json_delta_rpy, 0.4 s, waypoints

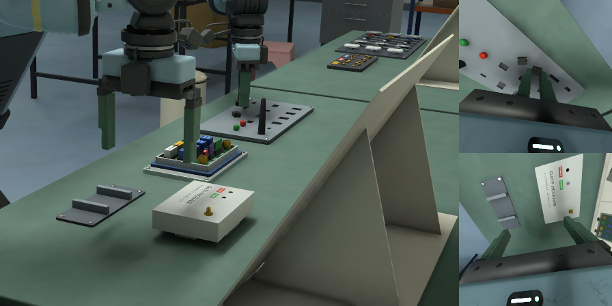R 610 -268 114, 1 0 -100, 100 5 1, 109. L 480 333 39, 1 0 -100, -50 86 0, 17. Base. Camera 1104 -1095 412, -39 87 -30, 90 43 5

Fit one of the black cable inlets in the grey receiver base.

{"right": {"position": {"x": 0.3, "y": 0.0, "z": 0.3}}, "left": {"position": {"x": 1.0, "y": -20.2, "z": 25.9}, "rotation": {"roll": -0.2, "pitch": 0.4, "yaw": 10.5}, "grip": 0.00}, "base": {"forward": -0.2, "left": 0.1, "turn_left": 0.0}}
